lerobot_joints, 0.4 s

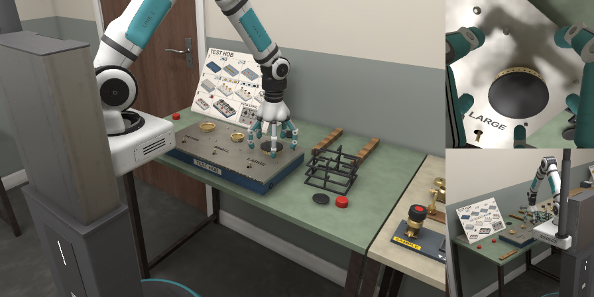R joints 24 32 113 0 36 84, 503 -201 85, 0 0 -100, -32 -95 0, 130, tips 0 -68 146, 65 -21 147, 41 55 147, -48 67 147, -65 -21 147. Torso joints 695. Base. Camera -418 -760 632, 68 57 -47, 63 -77 -3
{"j1.pos": 24.3, "j2.pos": 31.5, "j3.pos": 112.7, "j4.pos": -0.3, "j5.pos": 35.8, "j6.pos": 84.3, "grip.pos": 82, "thumb_x.pos": 0.0, "thumb_y.pos": -68.1, "thumb_z.pos": 146.5, "index_x.pos": 64.6, "index_y.pos": -21.1, "index_z.pos": 146.7, "middle_x.pos": 40.5, "middle_y.pos": 55.4, "middle_z.pos": 146.6, "ring_x.pos": -48.3, "ring_y.pos": 66.5, "ring_z.pos": 146.9, "little_x.pos": -65.1, "little_y.pos": -21.1, "little_z.pos": 146.6, "t1.pos": 694.6, "forward.pos": 0.0, "left.pos": 0.0, "turn_left.pos": 0.0}

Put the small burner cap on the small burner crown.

{"j1.pos": 24.5, "j2.pos": 29.7, "j3.pos": 112.9, "j4.pos": -0.3, "j5.pos": 37.4, "j6.pos": 84.1, "grip.pos": 80, "thumb_x.pos": 0.0, "thumb_y.pos": -68.2, "thumb_z.pos": 146.4, "index_x.pos": 64.9, "index_y.pos": -21.3, "index_z.pos": 146.7, "middle_x.pos": 40.4, "middle_y.pos": 55.0, "middle_z.pos": 146.6, "ring_x.pos": -44.6, "ring_y.pos": 62.2, "ring_z.pos": 147.0, "little_x.pos": -64.5, "little_y.pos": -20.9, "little_z.pos": 146.7, "t1.pos": 694.7, "forward.pos": -0.1, "left.pos": -0.1, "turn_left.pos": 0.0}
